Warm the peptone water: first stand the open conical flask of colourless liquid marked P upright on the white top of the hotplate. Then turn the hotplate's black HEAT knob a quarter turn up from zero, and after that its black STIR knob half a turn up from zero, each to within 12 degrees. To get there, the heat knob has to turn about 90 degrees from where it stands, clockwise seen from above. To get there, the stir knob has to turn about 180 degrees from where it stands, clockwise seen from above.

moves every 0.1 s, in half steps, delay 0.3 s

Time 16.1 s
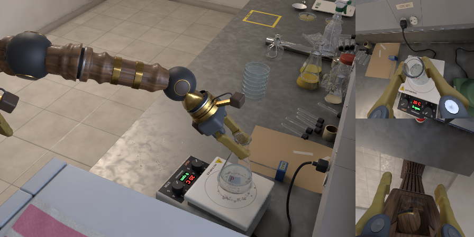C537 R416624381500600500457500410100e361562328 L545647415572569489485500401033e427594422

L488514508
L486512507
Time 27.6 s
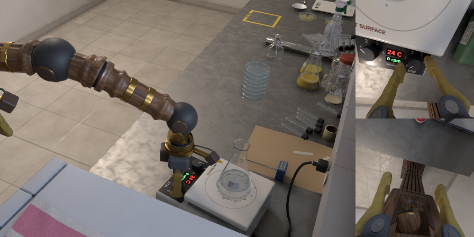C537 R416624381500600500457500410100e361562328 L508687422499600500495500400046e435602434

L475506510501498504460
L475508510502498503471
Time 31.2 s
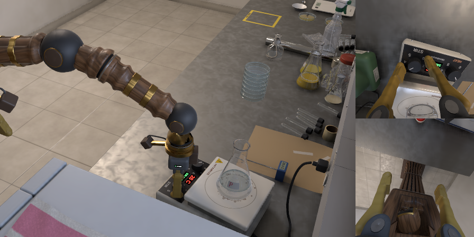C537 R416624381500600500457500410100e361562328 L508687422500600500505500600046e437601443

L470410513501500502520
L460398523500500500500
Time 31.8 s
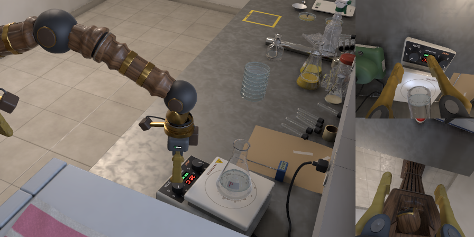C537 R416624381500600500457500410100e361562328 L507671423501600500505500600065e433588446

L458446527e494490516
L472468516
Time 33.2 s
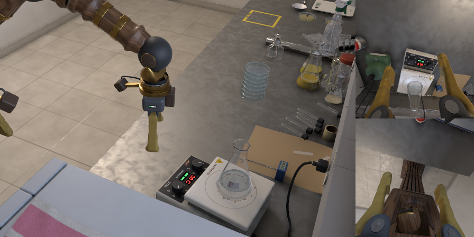C537 R416624381500600500457500410100e361562328 L493653431500600500505500600100e422567456

hold
hold
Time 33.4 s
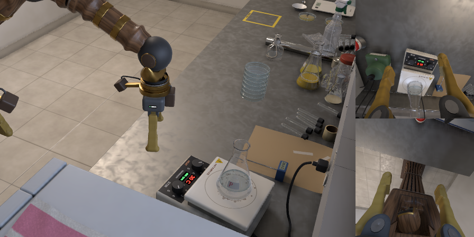C537 R416624381500600500457500410100e361562328 L493653431500600500505500600100e422567456

done
